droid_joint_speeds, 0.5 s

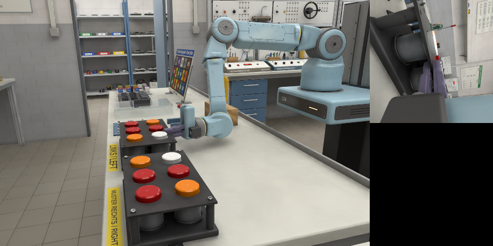R joints 7 79 26 100 12 -96 -85, 705 155 68, 96 28 0, 0 0 100, 4. Torso joints 582. Base. Camera 831 952 335, -21 -94 -28, -97 23 -3

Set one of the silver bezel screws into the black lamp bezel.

[0.00, 0.01, 0.00, -0.01, 0.00, -0.01, 0.00, 0.75, 0.000, 0.000, 0.000, 0.000]
